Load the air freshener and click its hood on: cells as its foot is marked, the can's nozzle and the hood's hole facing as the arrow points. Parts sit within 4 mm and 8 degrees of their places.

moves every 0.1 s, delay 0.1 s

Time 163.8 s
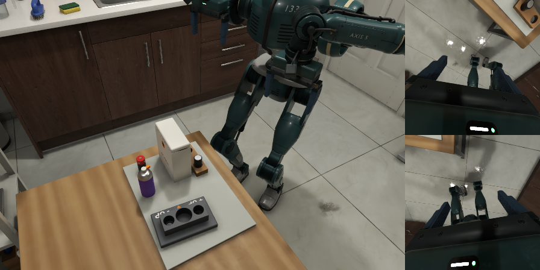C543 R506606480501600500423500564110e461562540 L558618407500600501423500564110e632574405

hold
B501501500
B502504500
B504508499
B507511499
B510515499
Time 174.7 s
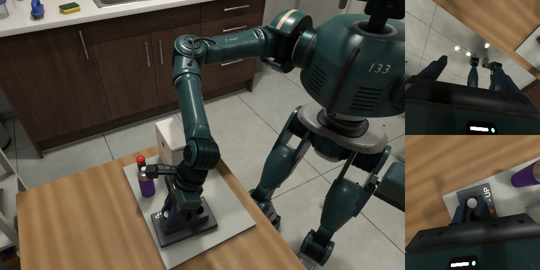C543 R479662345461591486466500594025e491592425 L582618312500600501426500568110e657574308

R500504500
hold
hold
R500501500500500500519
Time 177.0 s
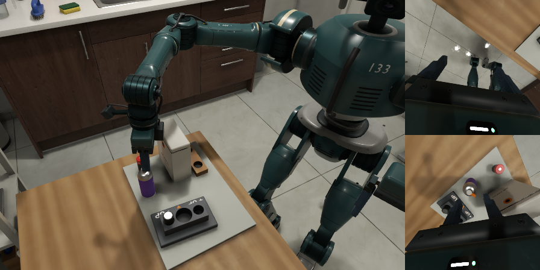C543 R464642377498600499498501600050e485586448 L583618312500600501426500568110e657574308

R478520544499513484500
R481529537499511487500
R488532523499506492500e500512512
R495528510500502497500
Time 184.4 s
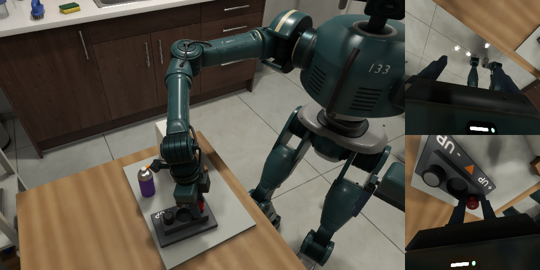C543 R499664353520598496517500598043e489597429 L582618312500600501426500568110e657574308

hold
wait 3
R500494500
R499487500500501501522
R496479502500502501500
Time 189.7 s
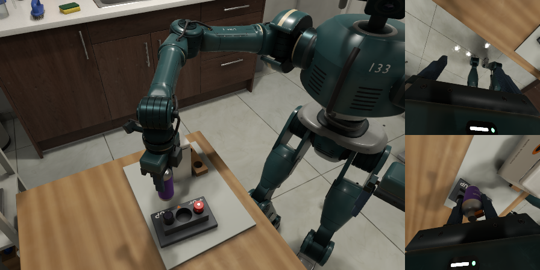C543 R479644358500600500526500597039e489585433 L582618313500600501426500568110e657574308

R526502477500471500500
R519511483500481500500
R510517490500490500500
R504514496
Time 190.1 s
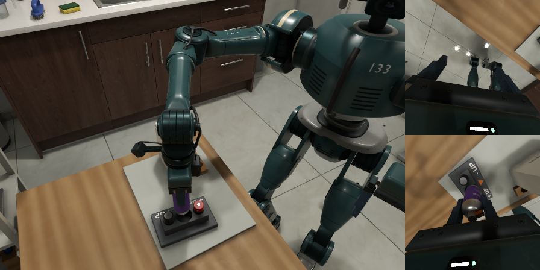C543 R489648349499600500489500599039e492587424 L583618312500600501426500568110e657574308

R501507499
hold
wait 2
R500501500
R500503500500501501500
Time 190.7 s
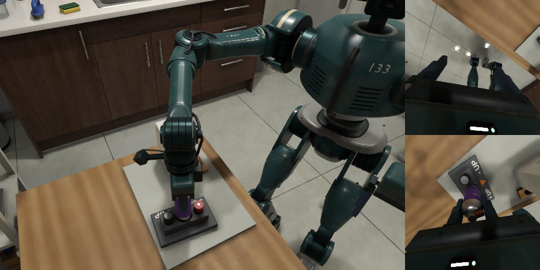C543 R489649349499600500489500599039e492588424 L582618312500600501426500568110e657574308

R500505500
R501506500499501500500
R500505500
R500505500
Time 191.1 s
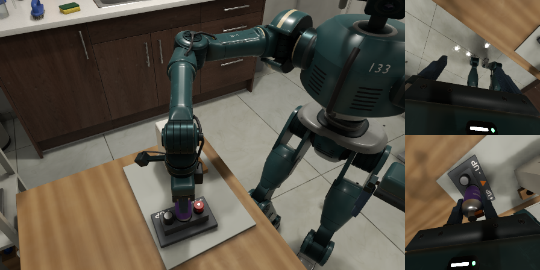C543 R490652349499600500490500599039e492589424 L582618312500600501426500568110e657574308

R500505500
R500505500
R500504500
R500505500
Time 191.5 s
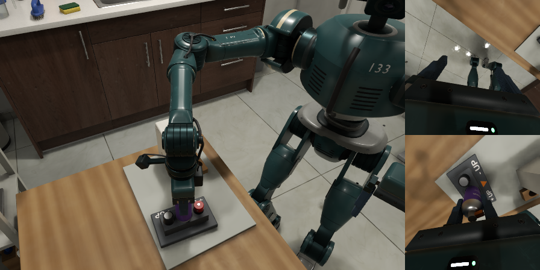C543 R490654349499600499490501599039e492590424 L582618312500600501426500568110e657574308

R500505500
R500505500
R500505500
R500505500
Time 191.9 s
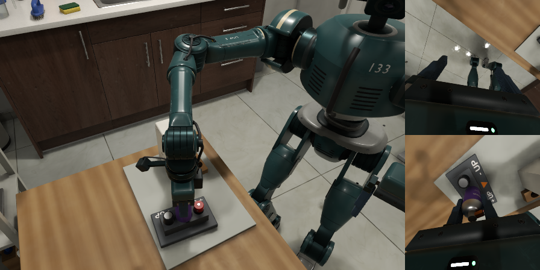C543 R490656349499600499490501599039e492591424 L582618312500600501426500568110e657574308

R500505500
R500504500
R500503500
hold
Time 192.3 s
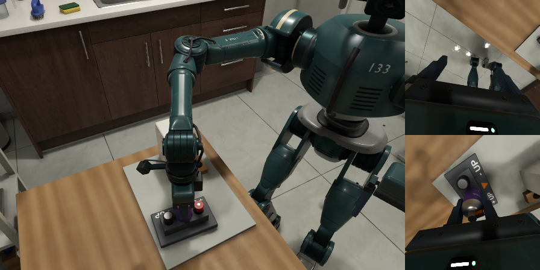C543 R490658349499600499490500599039e492592424 L582618312500600501426500568110e657574308

hold
R500501500500500500521
hold
hold
hold
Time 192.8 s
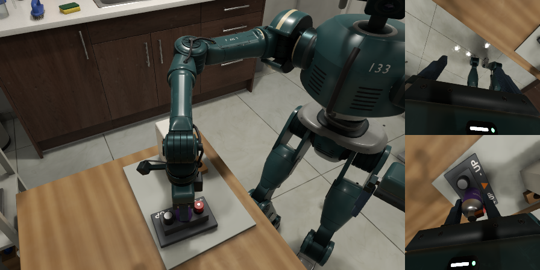C543 R490658349499600499490500599051e492592424 L582618312500600501426500568110e657574308

hold
hold
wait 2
R500494500500500500524
R500486500
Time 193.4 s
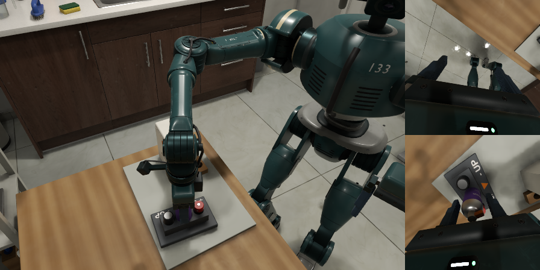C543 R490658349499600499490500599060e492592424 L582618312500600501426500568110e657574308

R500473500
R500464501
R500464505500501500500
R499471511501504500500e499481510
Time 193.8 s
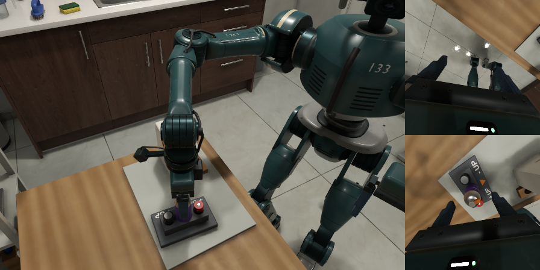C543 R489646349499600499490501600084e492587425 L583618312500600501426500568110e657574308

R496479523500513500500e493485522
R493485535500522500500
R492490542500528499500
R492493543500532499500
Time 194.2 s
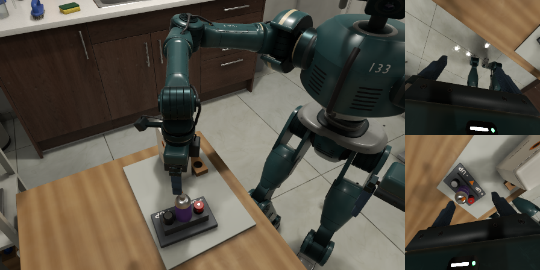C543 R487637363499600500519501598084e488581439 L582618313500600501426500568110e657574308

R492493542500534499500
R492493542500534500500
R492493543500534500500
R492493542501533499500
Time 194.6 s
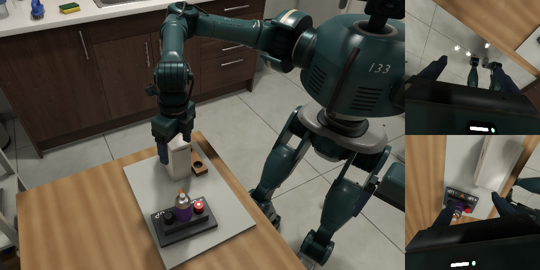C543 R483634381499600499564501577084e485580457 L582618312500600501426500568110e657574308

R492494542501531499500e502499540
R493496539500526499500e504500538
R494504531500517500500
R496510520501508500500
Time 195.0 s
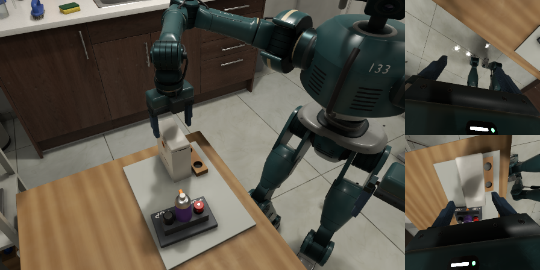C543 R480633397499600500588501548084e486581473 L583618313500600501426500568110e657575308

R498509510
R499505503
R500502500500500500500
hold
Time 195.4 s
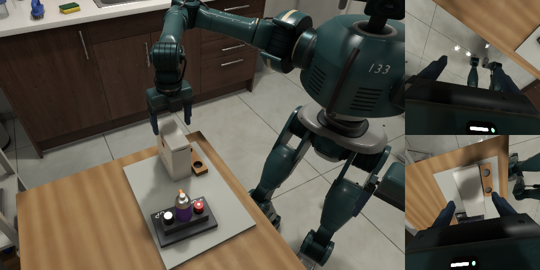C543 R480636400499600500589500546084e486582475 L583618312500600501426500568110e657574308

hold
R500504500
R499510500
R499519500
R499524499
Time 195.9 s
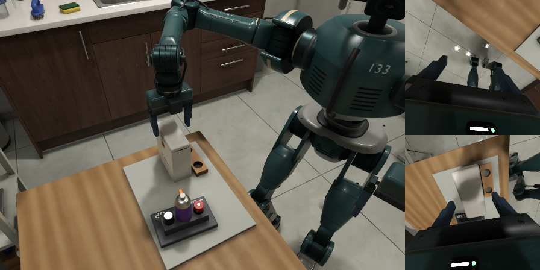C543 R480637400499600500589500546084e486583475 L583618312500600501426500568110e657574308

R499524499
R500521500500500500485
R500515500
R500510500
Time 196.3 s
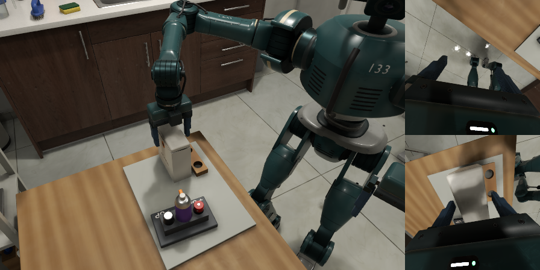C543 R479647400500600500589500546079e486586474 L582618312500600501426500568110e657574308

R500505500
hold
hold
R500500500500500500476
hold
